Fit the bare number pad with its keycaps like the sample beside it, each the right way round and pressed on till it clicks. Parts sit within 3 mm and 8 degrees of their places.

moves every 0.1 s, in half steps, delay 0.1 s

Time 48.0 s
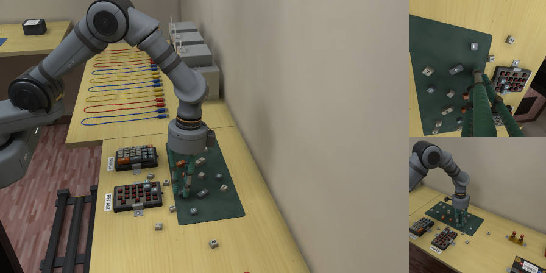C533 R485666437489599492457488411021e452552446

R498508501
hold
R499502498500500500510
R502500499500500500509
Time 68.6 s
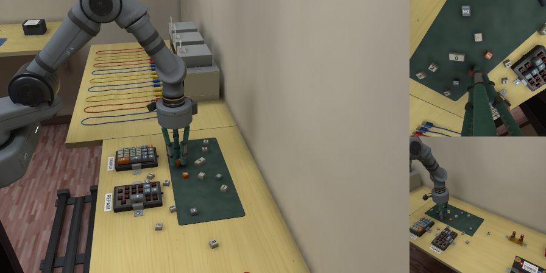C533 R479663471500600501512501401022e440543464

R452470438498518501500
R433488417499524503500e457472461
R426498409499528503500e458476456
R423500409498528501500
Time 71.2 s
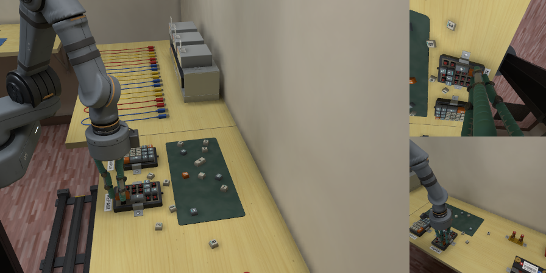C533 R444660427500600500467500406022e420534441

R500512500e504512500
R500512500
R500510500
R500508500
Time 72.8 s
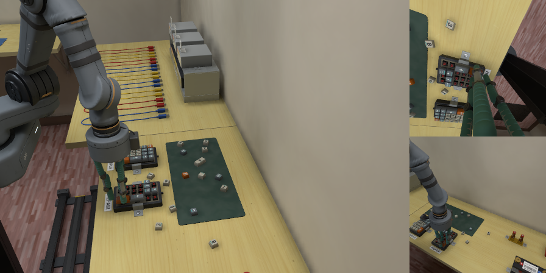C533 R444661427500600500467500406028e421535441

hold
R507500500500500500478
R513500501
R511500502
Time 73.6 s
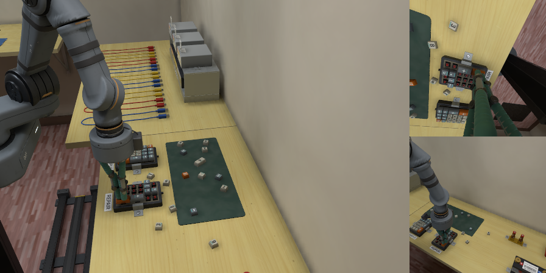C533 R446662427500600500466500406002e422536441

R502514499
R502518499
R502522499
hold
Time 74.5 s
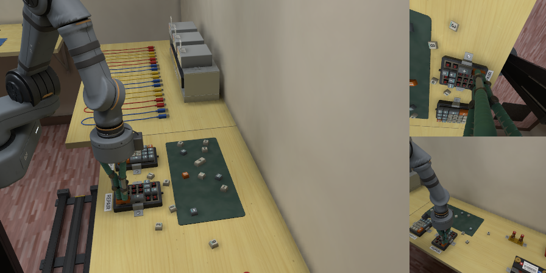C533 R447660428500600500467500406010e422535442

R557490556500496500500
R577498574500494500500
R585502581500494500500
R586500583502494499500
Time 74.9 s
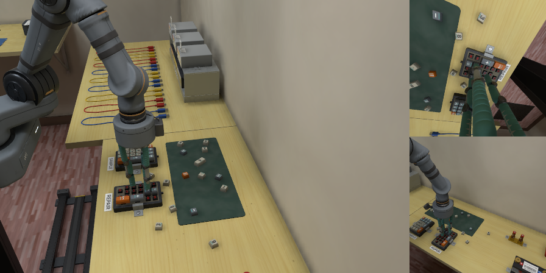C533 R462659443499600500471500404038e428538452

R586500583502494499500
R586502583501494497500
R588508584501494497500
R585514581502494499500
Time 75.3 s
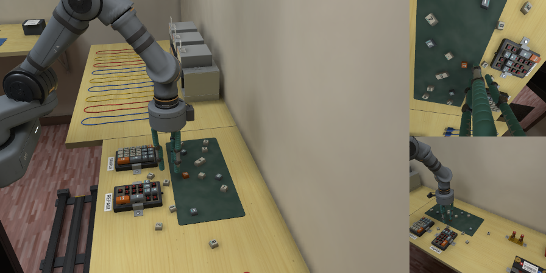C533 R481660462499600499475499403038e439545462

R576520572503494498500
R566520560502496496500
R546516542
R527510523501498497500
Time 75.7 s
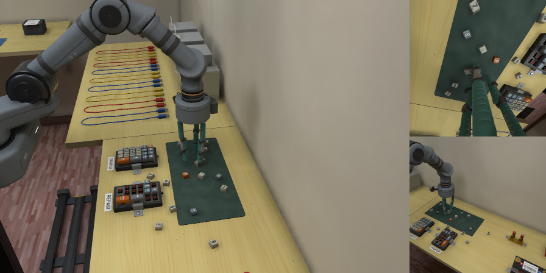C533 R494664476499600500478499402038e448555468

R513504509
hold
R502500499502500499500
hold
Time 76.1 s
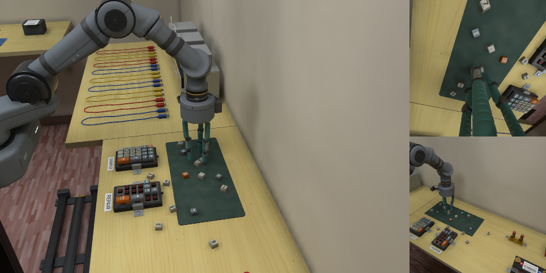C533 R496665477500600500479500402038e449556469

R500502500
R500508500
R502512499500502500500
R502514499
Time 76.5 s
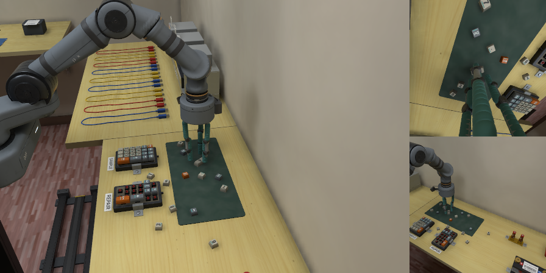C533 R496666477500600500478500402038e449557469

R500514500
R500510500
R500504500500500500487
hold
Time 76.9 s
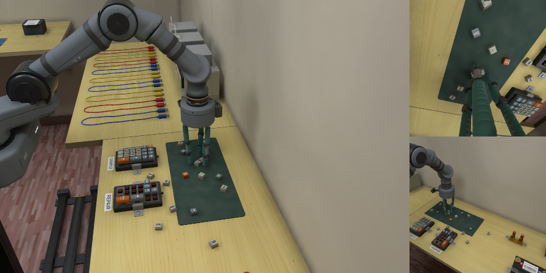C533 R496668477500600500478500403037e450558469

hold
hold
R500498500
R500484500
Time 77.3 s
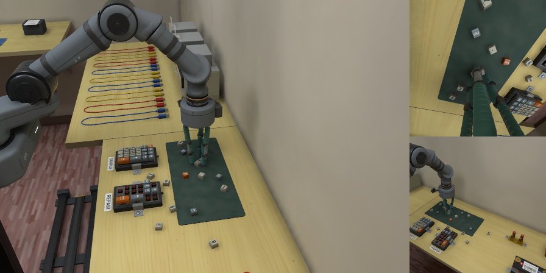C533 R496668477500600500478500403028e450558469

R497466499500502500500
R485456491500516500500
R470456479500534500500
R449470464500560500500
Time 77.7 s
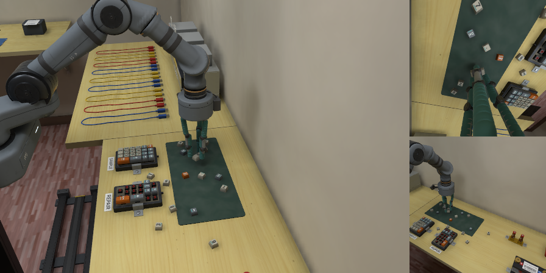C533 R493659474500600500465500406028e445551468

R431486451500582500500
R425496448501588502500e444472483
R424498446501590502500
R424500446499590503500
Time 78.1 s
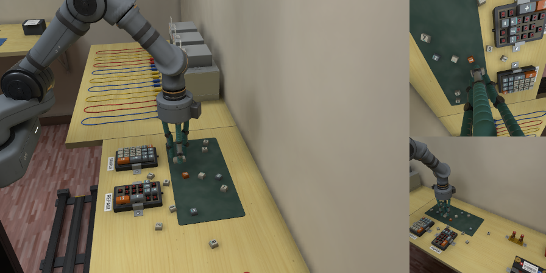C533 R477657463501600501415502447028e433544463

R424502446499590503500
R424502446499590503500
R424500446499590503500
R424500446498590501500
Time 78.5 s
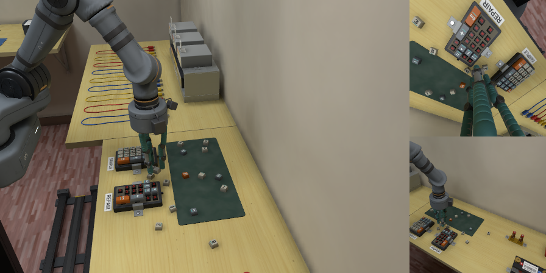C533 R461658451501600501401501513028e422539458

R425500448499590503500
R432504453499580503500
R444508460498568504500
R461510472498546504500
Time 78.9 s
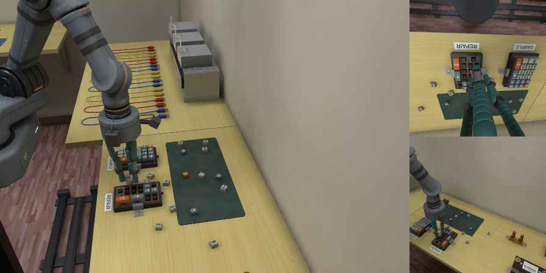C533 R446658441501600501426500568028e414536453

R479508485498526501500
R491506494498512501500
hold
R502500499
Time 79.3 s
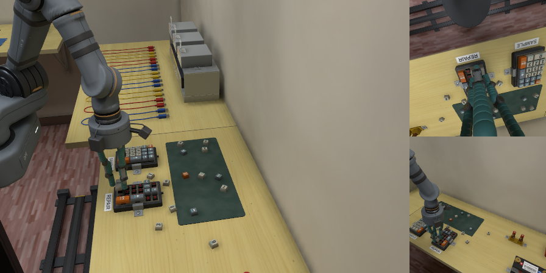C533 R443660439500600500436500576028e414536452

hold
hold
hold
R500502500502498499500
R500506500
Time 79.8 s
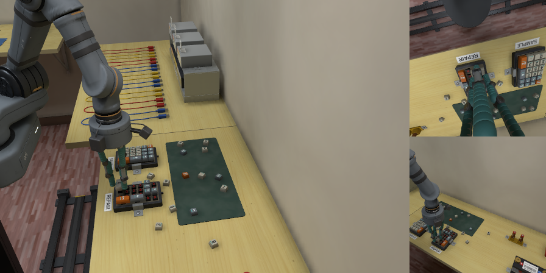C533 R443660439500600500435500576028e414536452

R500510500
R500512500
R500512500
R500510500
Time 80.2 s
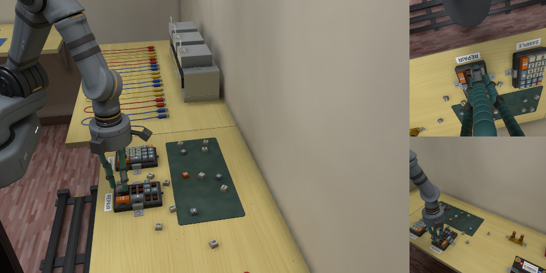C533 R443662439500600501435500576028e415538451

R500506500
hold
R500502500
R500502500500498500506
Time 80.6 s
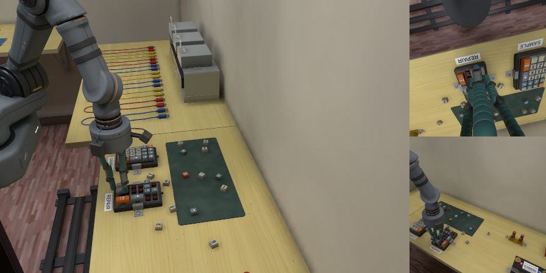C533 R443663439500600501435500576028e416538451

hold
hold
hold
R500498500
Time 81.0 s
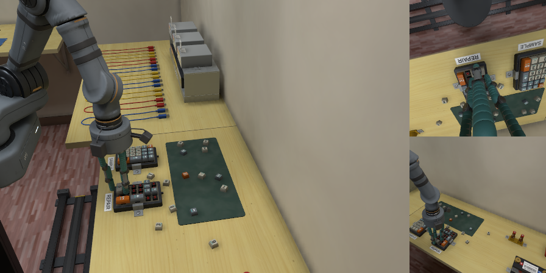C533 R443663439500600501434500575034e416538450

R500492500
R500488500
R500490500
hold
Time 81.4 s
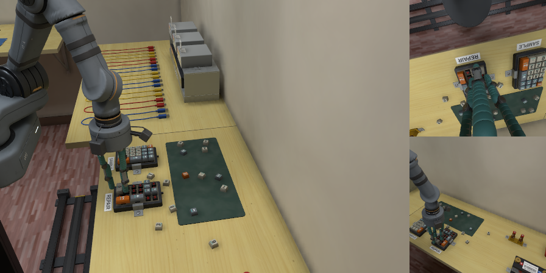C533 R443661439500600501434500575034e415537451

hold
hold
R494500499500500500473
R490500499
R493500500
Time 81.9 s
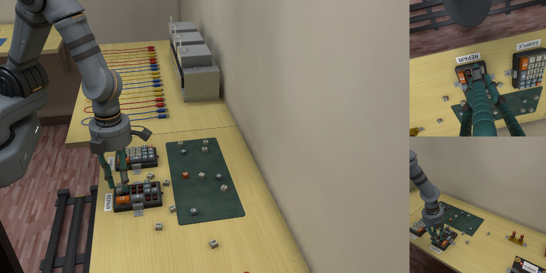C533 R442661439500600501434500575032e414537451

R497502499498500501500
R500506500
R501512502
R500514500
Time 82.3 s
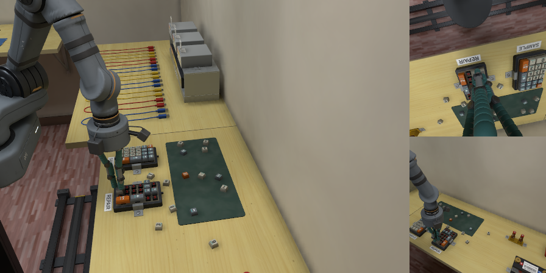C533 R442662439500600500434500575003e415537451

R500516500
R500518500
R500520500500500500497
R500522500
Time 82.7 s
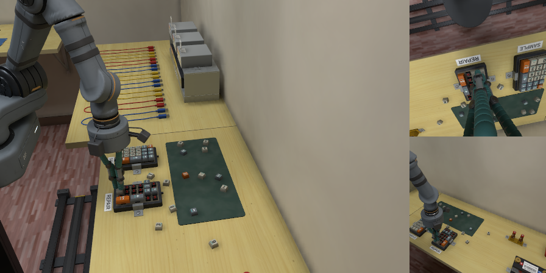C533 R442663439501600500434500575002e415537451

hold
hold
hold
hold
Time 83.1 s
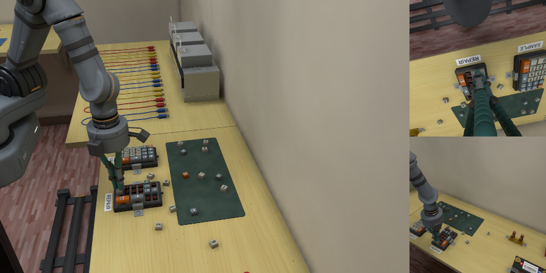C533 R441663439501600500434501575002e415538451

R500504500
R503488501499498503524
R510480505500486500500
R520480509500468500500
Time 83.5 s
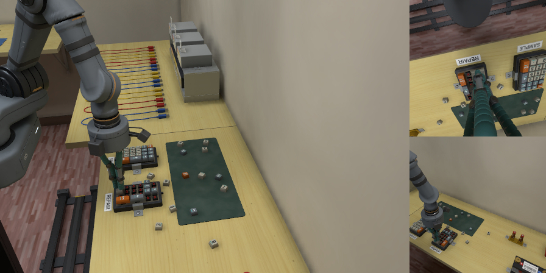C533 R442661439500600500432500574006e414536452

R536490515500446500500
R553498521500428500500
R557502526500420500500
R554500525500418500500
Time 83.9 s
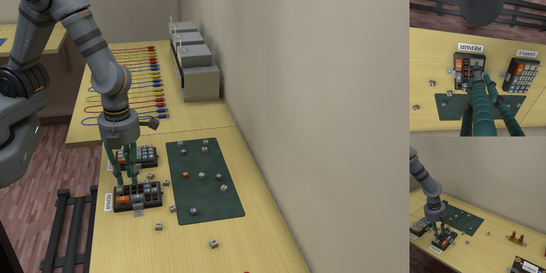C533 R451659443500600500407500537030e420538454

R555500524500418500500e527514513
R557500523502420499500
R557500526502420499500
R555500524501420497500
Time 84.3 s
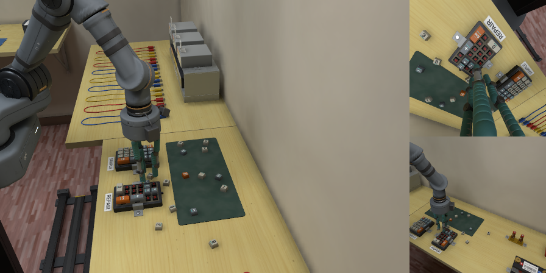C533 R463659448500600500403500475030e427541457

R555502524501418497500
R555502524500418500500
R557508526500418500500
R555514524502420499500
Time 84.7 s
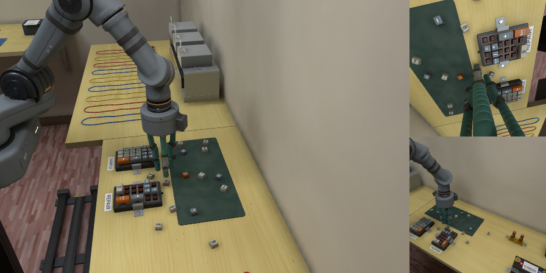C533 R475659454500600500436499423030e435545459

R549520521502428499500
R541522519502440499500
R527516513502458499500
R516510507501476497500
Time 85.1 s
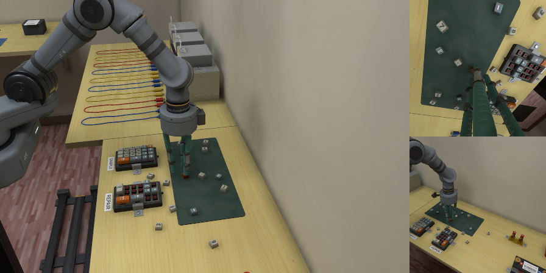C533 R485664459499600500482500402030e443550459

R508504502501490497500
hold
hold
R500500500500500500500
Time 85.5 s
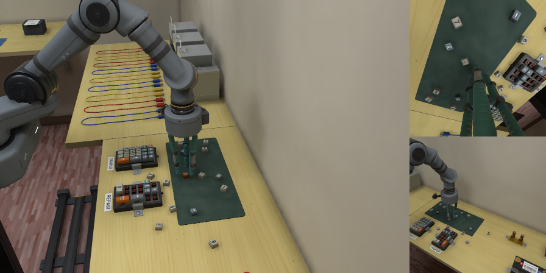C533 R487665459500600500489500401030e444550459

R498500501
hold
hold
R500508500
R500514500500498500500
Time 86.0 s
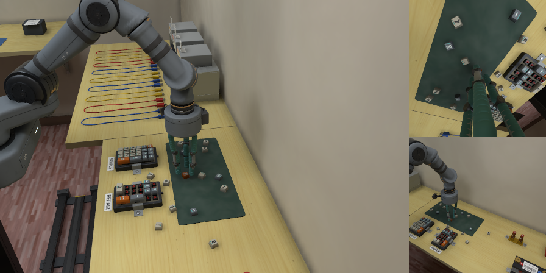C533 R487665459500600500489500401030e444550459

R500516500
R500514500
R500508500
R500504500500500500488
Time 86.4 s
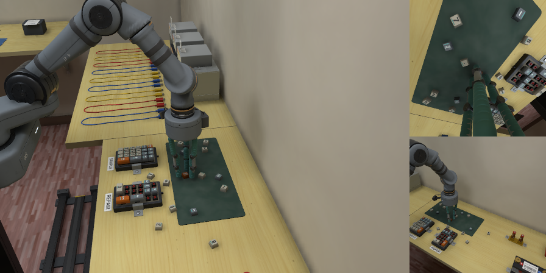C533 R487668459500600500490500401030e445552459

hold
hold
hold
R500498500
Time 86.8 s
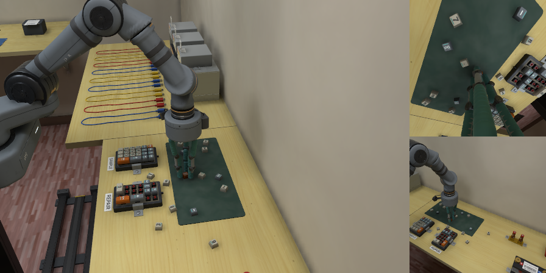C533 R487668459500600500490500401021e446552459

R500482500
R499466498500502500496
R492458495500516500500
R485460491500534500500
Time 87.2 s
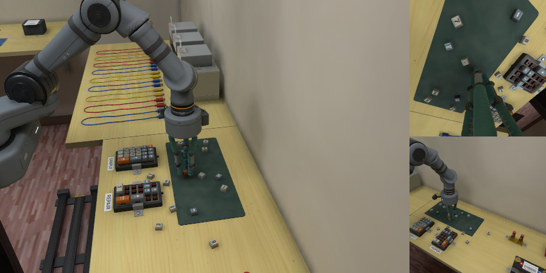C533 R486663459500600500488500401020e442548459

R475476483500558500500
R467492478500578500500
R464500477501586502500
R462502477501588502500
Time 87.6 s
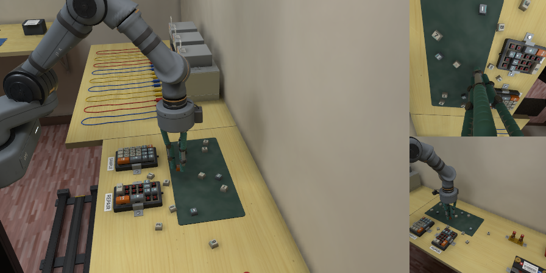C533 R481659455501600501443501418020e436545458

R461500475498588501500e470494498
R462500477498588501500e468494499
R462500477498588501500
R463500476500586500500
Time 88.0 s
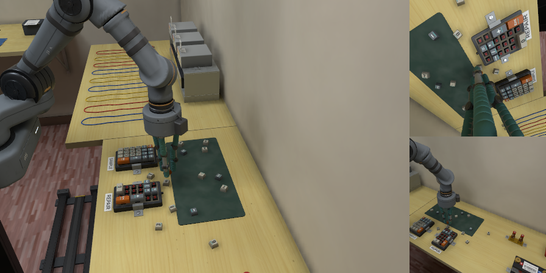C533 R472659450501600500404501472020e430543456

R467500478500578500500
R470500483501566502500
R481504488499544503500
R491506494498524501500
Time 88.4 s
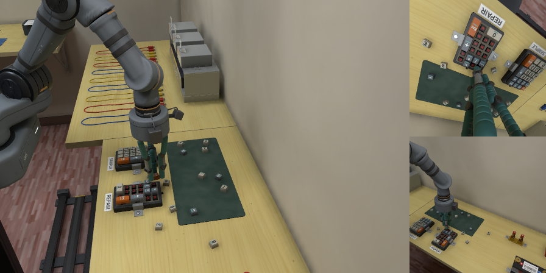C533 R465659445501600501403500526020e426542455

R496504498498512501500
hold
hold
hold
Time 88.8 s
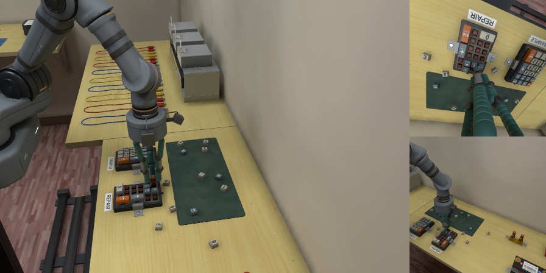C533 R464660445500600500406500534020e426542455

R501502502
R501504502503498501500
R501508502
R500512500500500500500
R500510500
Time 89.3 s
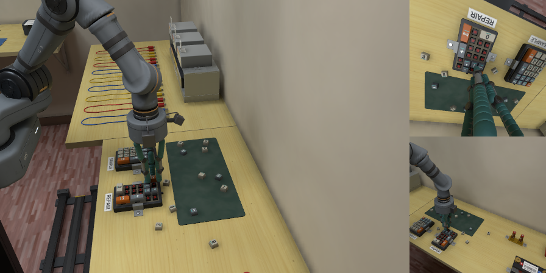C533 R465661445499600501406499533020e428543454

R500506500
hold
R500500500500500500510
hold
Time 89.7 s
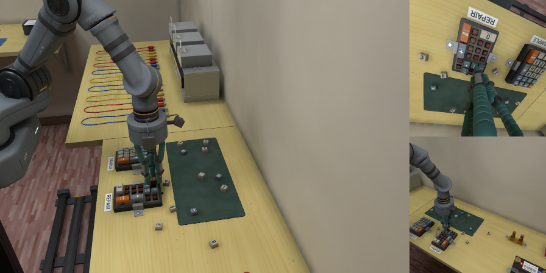C533 R465662445500600500406500533020e428543454

R500500500500500500504
R499498498
R499496498
R500496500
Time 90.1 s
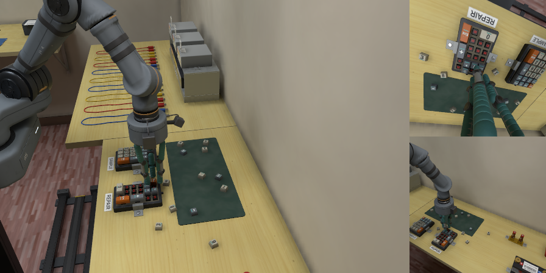C533 R465662445500600500406499533025e428543454

hold
hold
R500500500500500500482
hold
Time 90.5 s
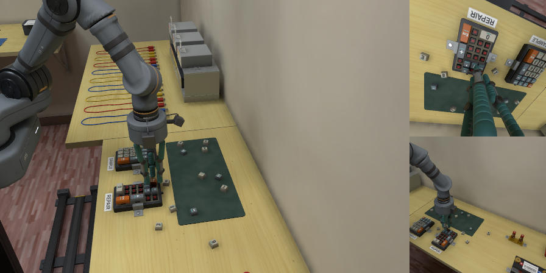C533 R465661445500600500406499533024e427543454

hold
hold
hold
hold
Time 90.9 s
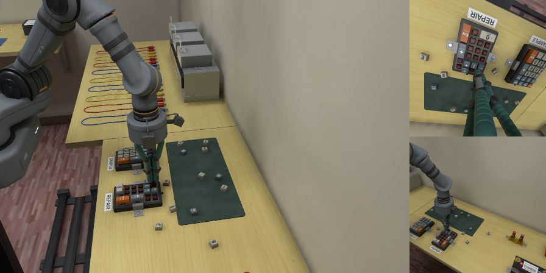C533 R464661445500600500406499533003e427543454

hold
R501504502
R499508503
R499508503499492498500
R498506501500484500500
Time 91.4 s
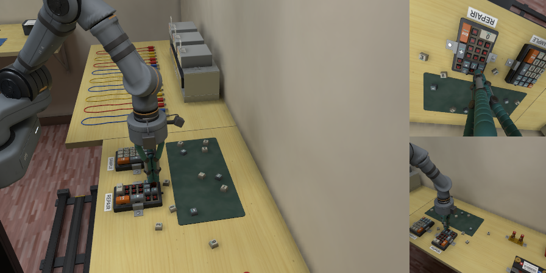C533 R465662445500600500405500533003e428543455

R500508500500488500500
R500514500
R500516500500500500497
R500518500
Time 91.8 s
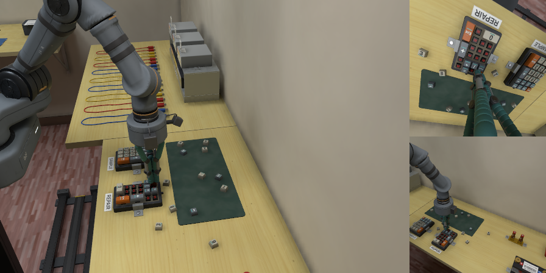C533 R465663445501600500403501526003e428543455

R500520500
hold
hold
hold
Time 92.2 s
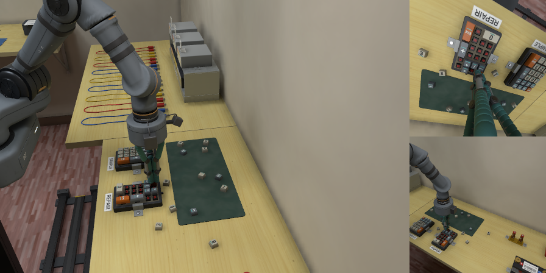C533 R465663445501600500404501526002e428544455

hold
R500502500
R503488501501498502524
R507480503500486500500
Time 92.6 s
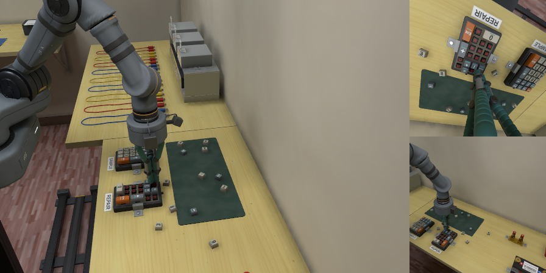C533 R465662445500600500403500526002e428543455

R510480508500472500500
R520490516500452500500
R530500521500438500500
R529510520500438500500
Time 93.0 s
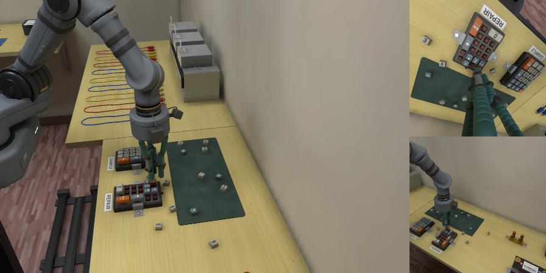C533 R468659448500600500400500498025e429543456

R522518517500446500500
R515522512502462499500
R510522508502478499500
R504516502
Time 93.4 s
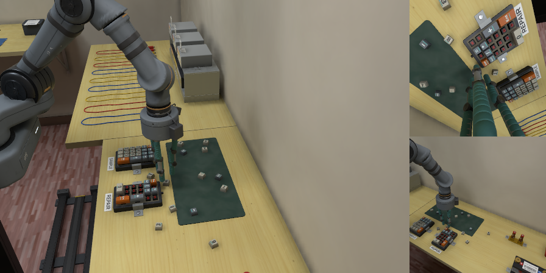C533 R472663451500600500407500464030e434546457

R500510500
R500506500
hold
R500500500
